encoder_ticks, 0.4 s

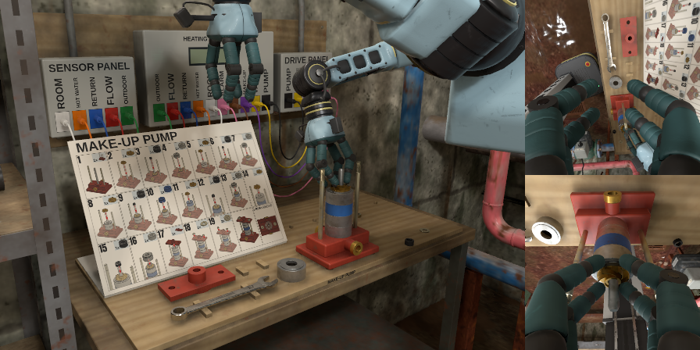R joints 85 28 -101 92 -73 82 -14, 393 -59 178, -37 9 -92, -24 -97 0, 14, tips 18 -15 131, 19 15 131, -19 16 132, -19 -16 132. L joints 136 52 -121 112 -63 87 31, 424 213 383, 0 0 -100, 93 -37 0, 29, tips 19 23 131, 19 -23 131, -19 -23 131, -19 23 131. Torso joints 793. Base. Camera -110 757 464, 63 -73 -28, -76 -65 0
3012,2361,903,3096,1216,2980,1884,14,18,-15,131,19,15,131,-19,16,132,-19,-16,132,3590,2635,675,3322,1331,3039,2395,29,19,23,131,19,-23,131,-19,-23,131,-19,23,131,793,0,0,2048

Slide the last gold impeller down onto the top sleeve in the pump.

3046,2370,929,3065,1245,3033,1851,29,18,-22,131,19,22,131,-19,25,132,-19,-26,132,3591,2636,674,3323,1330,3039,2396,29,19,23,131,19,-23,131,-19,-22,130,-19,23,132,794,0,0,2048
